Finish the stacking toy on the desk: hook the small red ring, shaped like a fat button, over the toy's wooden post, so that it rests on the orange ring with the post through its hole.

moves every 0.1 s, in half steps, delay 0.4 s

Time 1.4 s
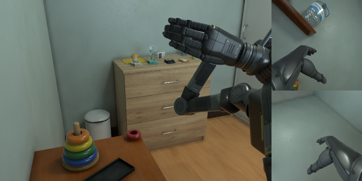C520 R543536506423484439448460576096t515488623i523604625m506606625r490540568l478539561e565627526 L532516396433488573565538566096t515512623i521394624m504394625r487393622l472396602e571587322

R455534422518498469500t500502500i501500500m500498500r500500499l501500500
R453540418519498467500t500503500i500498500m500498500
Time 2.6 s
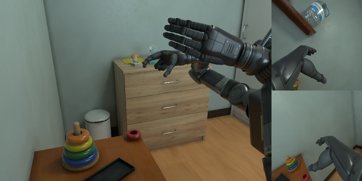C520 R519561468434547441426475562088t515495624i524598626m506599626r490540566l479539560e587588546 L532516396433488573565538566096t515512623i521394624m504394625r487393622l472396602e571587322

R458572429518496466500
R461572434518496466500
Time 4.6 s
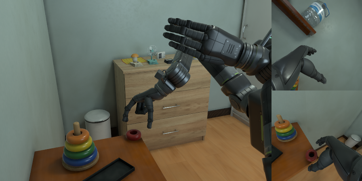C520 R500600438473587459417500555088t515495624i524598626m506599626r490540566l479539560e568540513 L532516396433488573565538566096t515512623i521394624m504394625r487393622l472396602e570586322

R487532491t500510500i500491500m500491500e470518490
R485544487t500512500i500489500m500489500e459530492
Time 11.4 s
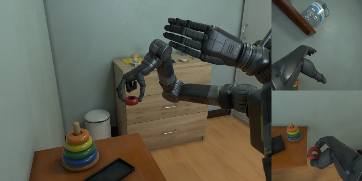C520 R494582451493587451401501516049t516515624i524579625m506579625r490543556l478542551e546600516 L532516396433488573565538566096t515512623i521394624m504394625r487393622l472396602e570586322

R433476419499502502500
R433480419499504502500
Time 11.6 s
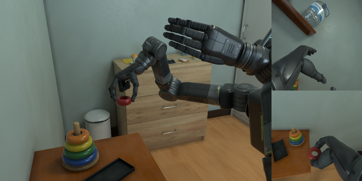C520 R487579444492587451401501517049t516515624i524579625m506579625r490543556l478542551e541596509 L532516396433488573565538566096t515512623i521394624m504394625r487393622l472396602e571586322

R432486417
R438492425498504503500
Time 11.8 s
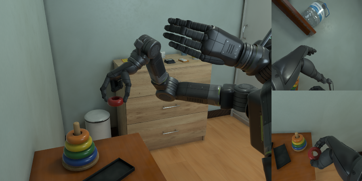C520 R481576436492587451402501518049t516515624i524579625m506579625r490543556l478542551e536592500 L532516396433488573565538566096t515512623i521394624m504394625r487393622l472396602e570586322

R447496434
R456502445
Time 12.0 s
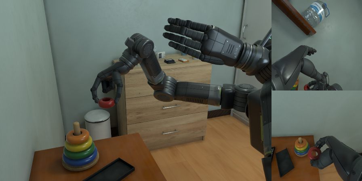C520 R474574428492587451402501518049t516515624i524579625m506579625r490543556l478542551e533589492 L531516396433488573565538566096t515512623i521394624m504394625r487393622l472396602e570586322

R463504456
R474506468
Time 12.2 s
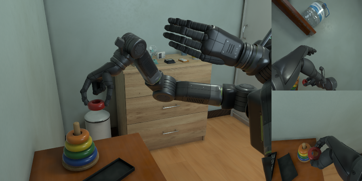C520 R467572420492587451402501519049t516515624i524579625m506579625r490543556l478542551e531585483 L532516396433488573565538566096t515512623i521394624m504394625r487393622l472396602e570586323

R482504477
R491502488
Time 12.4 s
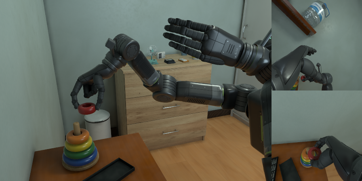C520 R461572413491587451402501520049t516515624i524579625m506579625r490543556l478542551e531582475 L532516396433488573565538566096t515512623i521394624m504394625r487393622l472396602e570586323

hold
hold
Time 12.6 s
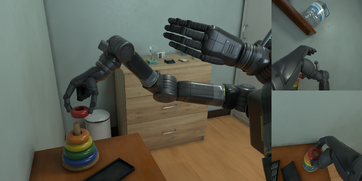C520 R457572408490587451402501520049t516515624i524579625m506579625r490543556l478542551e531581470 L532516396433488573565538566096t515512623i521394624m504394625r487393622l472396602e570586323

hold
hold
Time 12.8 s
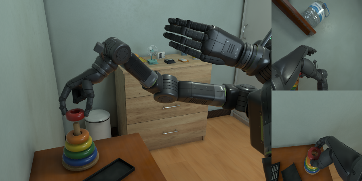C520 R455573406490586451402500520049t516515624i524579625m506579625r490543556l478542551e531580467 L532516396433488573565538566096t515512623i521394624m504394625r487393622l472396602e570586323

R504504501
R507510500
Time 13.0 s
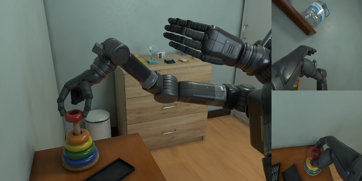C520 R454573405490586451402500520049t516515624i524579625m506579625r490543556l478542551e531580466 L532516396433488573565538566096t515512623i521394624m504394625r487393622l472396602e570586322

R507516500
R506518499
R504524501
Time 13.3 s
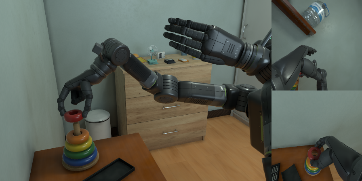C520 R454573405490586450402500520049t516515624i524579625m506579625r490543556l478542551e531580466 L532516396433488573565538566096t515512623i521394624m504394625r487393622l472396602e570586322

R503532500
R503532500t500518497
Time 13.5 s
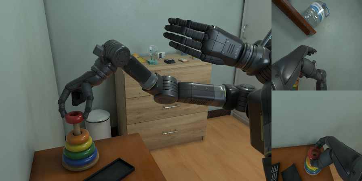C520 R455575405490586450402500520049t516515624i524579625m506579625r490543556l478542551e531581467 L532516396433488573565538566096t515512623i521394624m504394625r487393622l472396602e570586322

R503530500
R503520500
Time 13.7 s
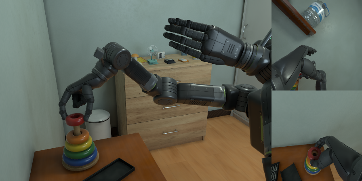C520 R455577405490586450402500520049t516515624i524579625m506579625r490543556l478542551e530583468 L532516396433488573565538566096t515512623i521394624m504394625r487393622l472396602e570586322

R503516500
R503508500
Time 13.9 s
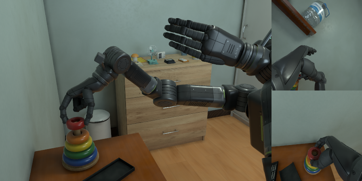C520 R455581405490586450402500520049t516515624i524579625m506579625r490543556l478542551e530585469 L532516396433488573565538566096t515512623i521394624m504394625r487393622l472396602e570586322

hold
R502500501
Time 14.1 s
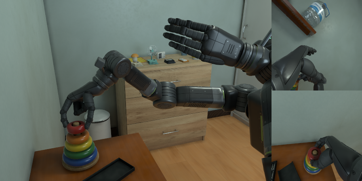C520 R455584405490586450402500520049t515515624i524579625m506579625r490543556l478542551e530588470 L532516396433488573565538566096t515512623i521394624m504394625r487393622l472396602e570586322

hold
hold
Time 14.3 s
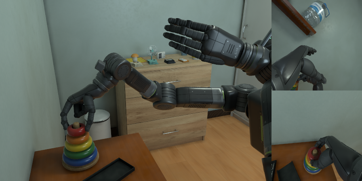C520 R455585405490586450402500520049t515515624i524579625m506579625r490543556l478542551e530589471 L532516396433488573565538566096t515512623i521394624m504394625r487393622l472396602e570586322

Rt500509499i500496500m500495500
Rt499500500i500500501m500499500
Rt500499500i500501500m500501500
Rt500499500i500502500m500502500
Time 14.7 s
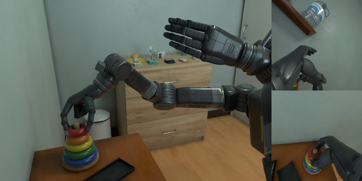C520 R455585405490586450402500520049t515515624i524579625m506579625r490543556l478542551e530590471 L532516396433488573565538566096t515512623i521394624m504394625r487393622l472396602e570586322

R503500500t500499500i500502499m500503500
Rt500498500i500503500m500504500
Rt500491500i500508500m500510500r500499502l500498502
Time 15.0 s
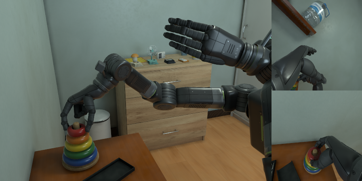C520 R455585405490586450402500520051t515514624i524580626m506579625r490543556l478542551e530590471 L532516396433488573565538566096t515512623i521394624m504394625r487393622l472396602e570586322

Rt500487500i500513500m500518500r500498506l501498503
Rt500486500i500514500m500517500r500499505l500498505
Rm500509500r500499503l500500504
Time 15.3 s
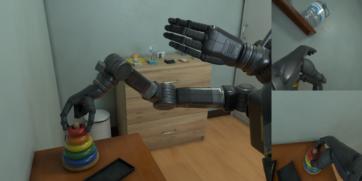C520 R455586405490586450402500520054t515512624i524582625m506580625r490543556l478542551e530590471 L532516396433488573565538566096t515512623i521394624m504394625r487393622l472396602e570586322

Rm500502500r500500502l500500502
Rr500500502l500500502
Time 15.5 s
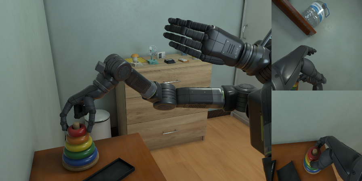C520 R455586405490586451402500520065t515507624i524587625m506587625r490542557l478541552e530590471 L532516396433488573565538566096t515512623i521394624m504394625r487393622l472396602e570586322

R503490502r500500502
R505480506r500500502l500500502
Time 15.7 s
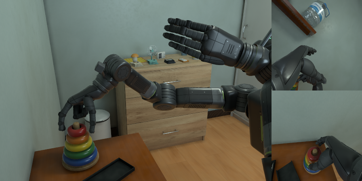C520 R455586405490586450402500520085t515498624i524597625m507599625r490541561l478539555e530590471 L531516396433488573565538566096t515512623i521394624m504394625r487393622l472396602e570586322

R512464514500500503500r500500502
R522450524499500504500l501500501
